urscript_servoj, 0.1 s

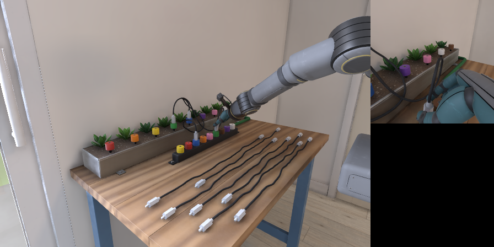R joints -64 64 -58 102 -24 8 153, 616 59 85, 69 16 -71, 26 -97 3, 10, tips 14 24 104, 13 56 106, 6 37 59. Torso joints 546. Base. Camera 128 773 354, 65 -70 -30, -73 -68 -1
servoj([-1.1112, 1.1202, -1.0167, 1.7720, -0.4108, 0.1394, 2.6678])
rq_move(222)
set_thumb([0.014, 0.024, 0.104])
set_index([0.013, 0.056, 0.106])
set_middle([0.006, 0.037, 0.059])
set_torso([0.546])
set_base([0.000, 0.000, 0.0000])

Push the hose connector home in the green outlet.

servoj([-1.1227, 1.1230, -1.0313, 1.7740, -0.4129, 0.1481, 2.6654])
set_thumb([0.013, 0.023, 0.104])
set_middle([0.006, 0.037, 0.060])
set_base([0.000, 0.000, 0.0002])
